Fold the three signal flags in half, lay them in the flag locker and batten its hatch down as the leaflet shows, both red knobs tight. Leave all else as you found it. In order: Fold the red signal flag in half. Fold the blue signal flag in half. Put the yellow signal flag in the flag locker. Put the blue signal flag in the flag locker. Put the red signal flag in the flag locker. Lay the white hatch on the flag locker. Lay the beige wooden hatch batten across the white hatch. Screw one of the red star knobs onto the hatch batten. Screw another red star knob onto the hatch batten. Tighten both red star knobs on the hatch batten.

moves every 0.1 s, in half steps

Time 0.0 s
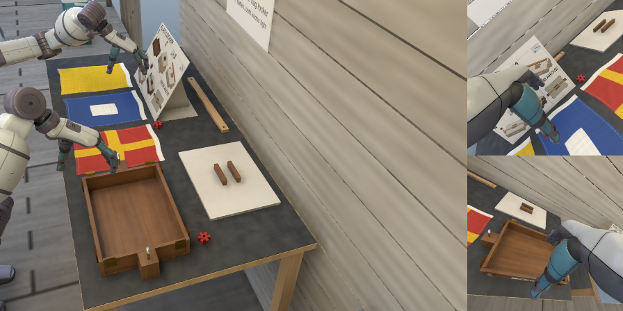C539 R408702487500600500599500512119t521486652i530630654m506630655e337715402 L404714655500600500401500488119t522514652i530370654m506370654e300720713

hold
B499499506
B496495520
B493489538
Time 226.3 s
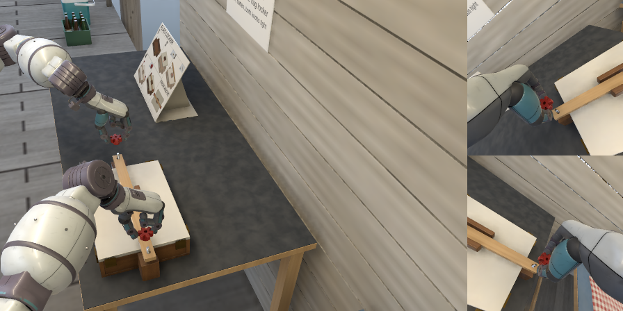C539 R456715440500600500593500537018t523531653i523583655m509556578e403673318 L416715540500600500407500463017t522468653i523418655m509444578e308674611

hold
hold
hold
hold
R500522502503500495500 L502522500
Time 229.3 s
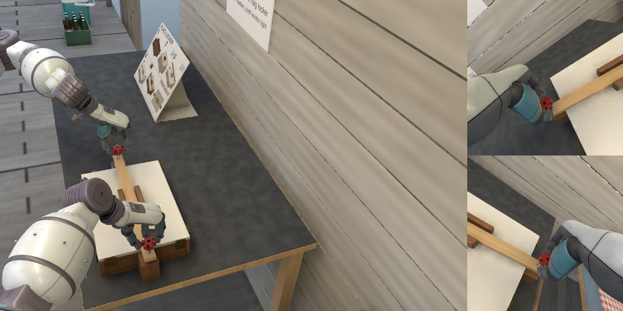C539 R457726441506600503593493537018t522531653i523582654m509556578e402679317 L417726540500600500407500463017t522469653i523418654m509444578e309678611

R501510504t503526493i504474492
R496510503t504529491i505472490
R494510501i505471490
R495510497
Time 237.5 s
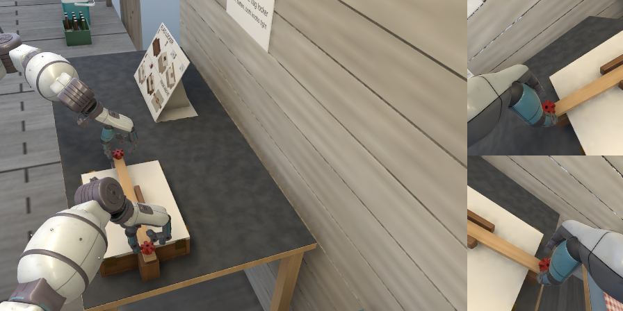C539 R458730445500600500593500537031t519520653i522589655m509554593e407678321 L418731543500600500407499463031t525480654i522412655m509446593e309681611

R452502519t507513500 L453502523t492490499i500499500
R462502475t502505500 L464502473e488494502
R487502441t500501500 L487500439t500499500e529484492
R520500428502500502500t499498500 L520496428
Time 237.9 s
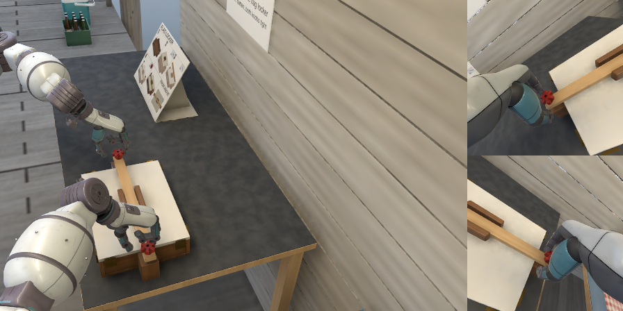C539 R452730441501600500593499538027t522528653i523595655m509554593e404679318 L413731539501600500407500462028t521472653i521403655m509446593e305681613

R543502447 L541500447
R553504478t499499500i499491499 L552502480i501510499
R540500522i499494499 L538500523
R513498561i500499500 L513500561i500501500
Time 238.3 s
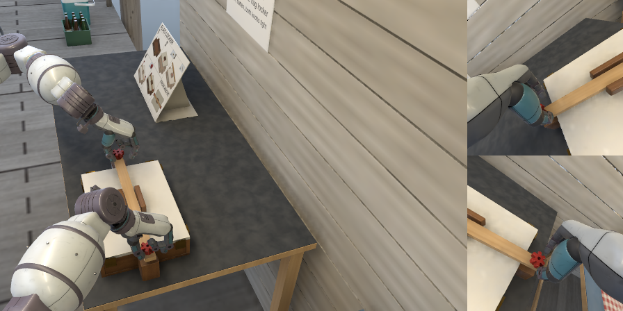C539 R461731438500600501593500537027t519524653i522588654m509554593e402680316 L422731536499600500407499463026t524475654i522412654m509446593e315681609

R480498570 L482500569e440508519
R456498555t506506500 L456500557t495495499i500499500e426502521
R453500521t507510499e503490506 L451502525t492490498
R460502476t503505500 L460502478t496494499
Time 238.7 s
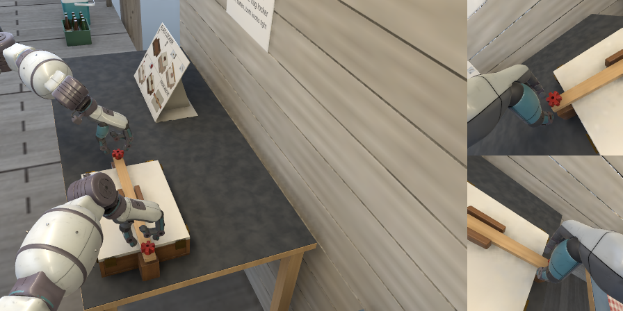C539 R453731447501600500593499537024t522527653i522589655m509554593e408678323 L413731545500600499407500463024t521473653i522411655m509446593e302682613

R487500441t500501500 L487498441t500499500
R520502428 L519498426
R544504445t499499500 L542500445
R549504479i499488499 L551500478t501501500i502510499e552490482
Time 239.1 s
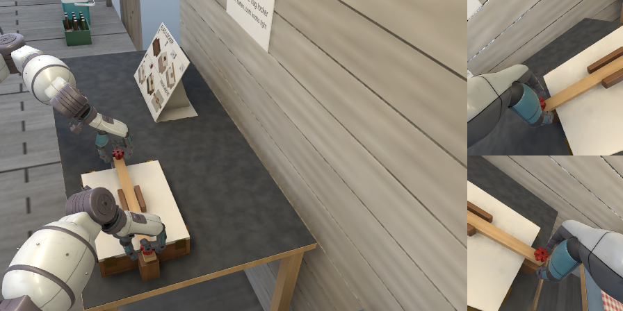C539 R458731435500600501593499537025t522527653i522591655m509554593e400681314 L418731533500600500407500463025t521473653i522409655m509446593e313681610

R538500523 L538500523i500505500
R513498563i500499500 L511502561i500501500
R482500569 L480504572
R456500557t507507500 L458502559t495496499i500499500
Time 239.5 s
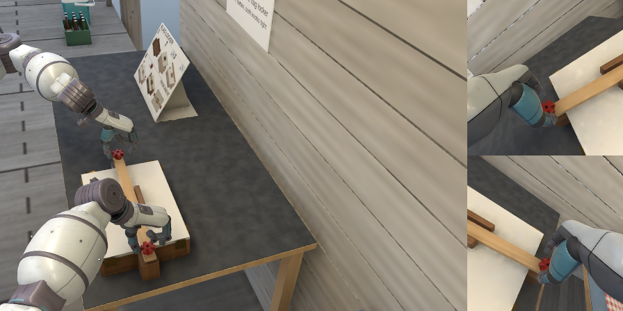C539 R459731443500600500593500537034t516517654i522588655m509554593e406679321 L419731541499600500407499463032t528481654i522412655m509446593e309681611

R453500521t507512499i500501500e503488508 L453502523t492491499
R462502475t502505500 L462500473e484496504
R487500439t500501500 L485496440t500499500e529486492
R519502426t499499500 L520496428e568486480
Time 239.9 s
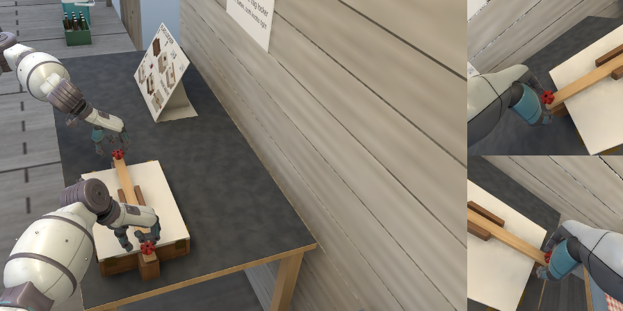C539 R452730441501600501593499538028t522528653i523598656m509554593e404679318 L413731539501600500407500462028t520473653i521403655m509446593e305681613

R544502445 L543502447e570490480
R552502480t499499500i499490499 L551502478i501510499
R538500523i499494499 L538500523
R511500561i500499500 L511502563i500501500
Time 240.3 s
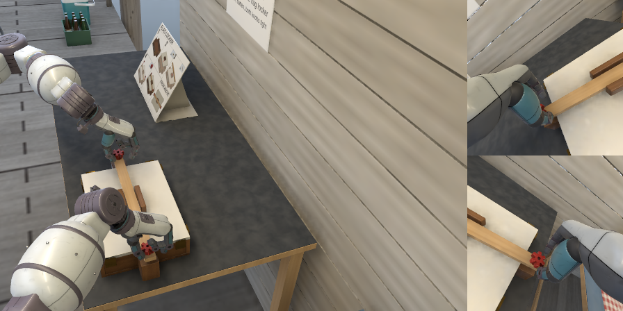C539 R461731438500600501593500537026t519525653i522588654m509554593e402680316 L422731536499600500407499463026t523475653i522412654m509446593e315680609

R480500570 L480502572i500499500
R456498555t506506500 L456500557e426504521
R453498521t507509500 L453502523t493490499
R462500475t503504500e476500471 L462500475
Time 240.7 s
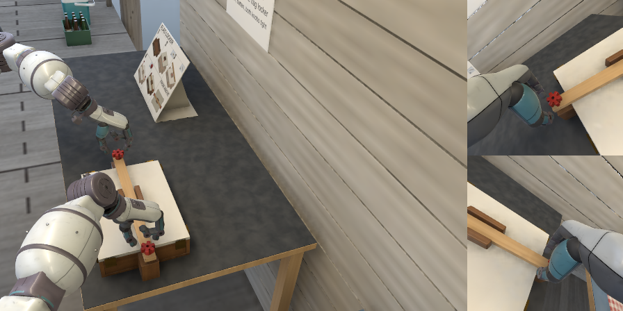C539 R453731447501600500593499537024t522527653i522589655m509554593e408679323 L413731545500600499407500463024t521473653i522411654m509446593e302682613

R487500441t500501500e458506452 L487500439t500499500
R520500428t499499500e456514452 L519498426
R544504445e474512472 L542500445
R551504478i499488499e500504500 L551500478i501510499
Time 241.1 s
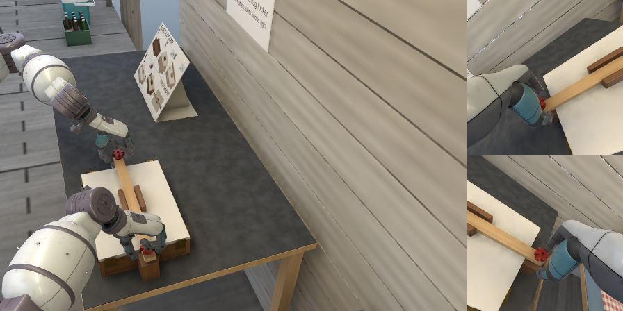C539 R458731435500600500593499537026t522527653i522591655m509554593e400680314 L418731533500600500407500463025t521473653i522409654m509446593e313680610

R538500523i500493499e527492530 L536500525i500504500
R511498561i500499500 L511502563i500501500
R480500570i500501500 L480504572
R458500555t506508500 L458500557i500499500
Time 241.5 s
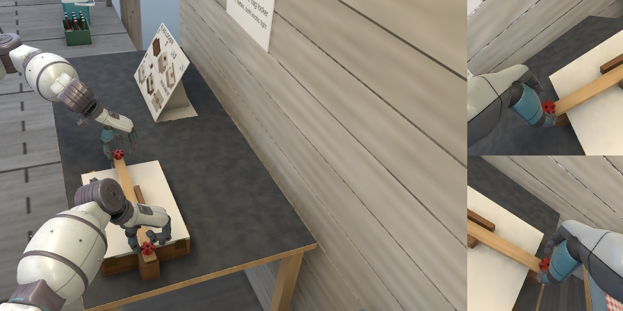C539 R458731445500600500593500537030t519521654i522589655m509554593e406679321 L418731543500600500407500463030t525479654i522411654m509446593e309682611

R460502532t506511499 L459502536t493491499
R478500513t502504499 L478500513
R494500501t500501500 L494498499t500499500
Rt499499500
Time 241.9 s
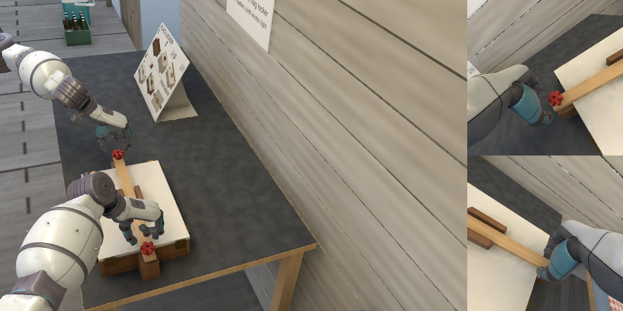C539 R454731448501600500593499537023t522528653i522589655m509554593e409678324 L414731547500600500407500463024t520473653i522411654m509446593e301683614

hold
hold
hold
R498498500 L498500500
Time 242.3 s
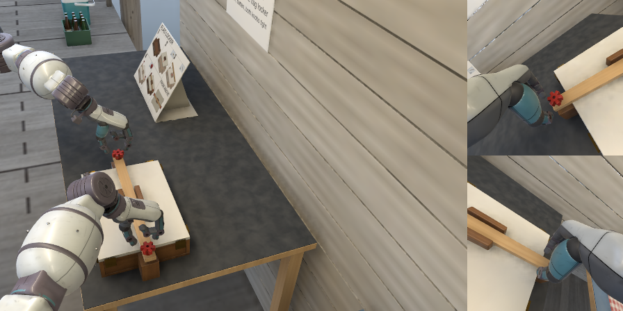C539 R454731448500600500593500537024t522527653i522589655m509554593e408678324 L414731546500600500407500463024t521473653i522411654m509446593e301683613

hold
hold
hold
R490500473 L490500475e510488497
R484500448 L484500448
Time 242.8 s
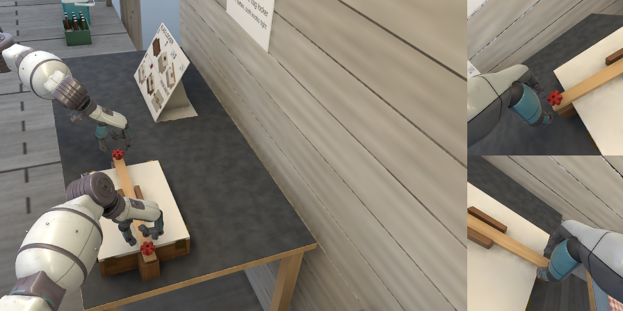C539 R453731447500600500593500537024t522527653i522589655m509554593e407678322 L413732545500600499407500463024t521473653i522411654m509446593e302682613

R502498431 L502496431
R529502437 L529500435
R551504460i499489499 L549502460i501510500
R548502497i500489499e512492514 L550500499i501510499e535494489
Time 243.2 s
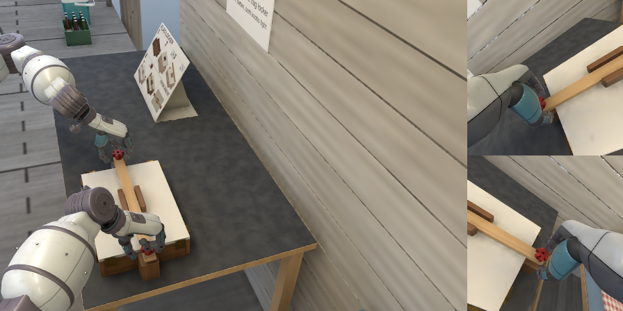C539 R457731435500600501593499537025t522527653i522591655m509554593e400681314 L418731533500600500407500463025t521473653i522409655m509446593e314681610

R527500543i500496499 L527498545i500503500
R498498571i499500500 L496500571i500499500
R467498565 L465502566
R450500542t507509500i500502500 L450504546t491492499i500499500
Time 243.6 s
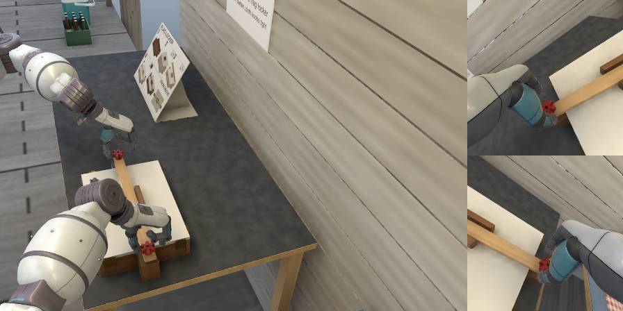C539 R459731443500600500593500537032t516519653i522588654m509554593e407679322 L419731541499600500407499463034t528482654i522411655m509446593e307682612

R455502497t505507500i500501500 L456504500t494491499e461500510
R471500456t501502500 L471500456t499497500e506488497
R504500431t500499500 L504496431t501500500
R533502435t499499500 L532500433
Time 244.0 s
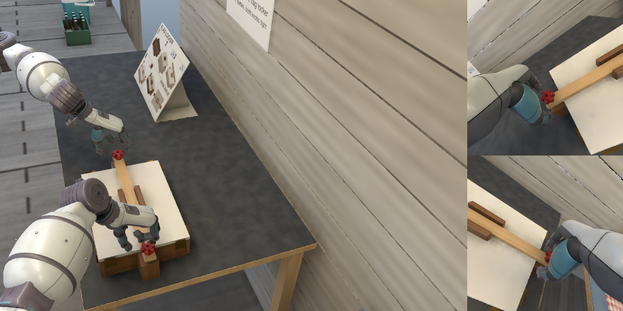C539 R452730441501600501592499538028t522528653i524598656m509554593e403680317 L412731539501600500407501462029t520472653i520400655m509446593e306681612

R550504458t499499500i499490499 L549502460i502513499
R546502497i499488499 L548500499i502512499
R525498545i500496500e536484541 L525498545i500503500e488500504
R498500571i499500500e544478554 L496502571i499499500e450502516
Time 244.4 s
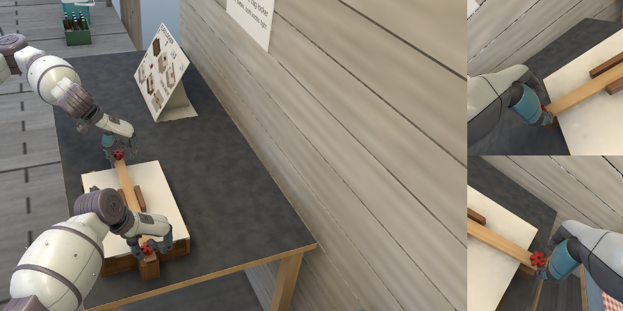C539 R461731438500600501593500537026t519524653i522587655m509554593e403680317 L421731536499600500407499463024t522474653i523413654m509446593e314681610

R467498564i500502500 L467500564i499498500
R451500540t507510500 L452502544t493492499
R457502496t503507500 L455502499t495492499
R473502455t501502500 L471500456t499498500
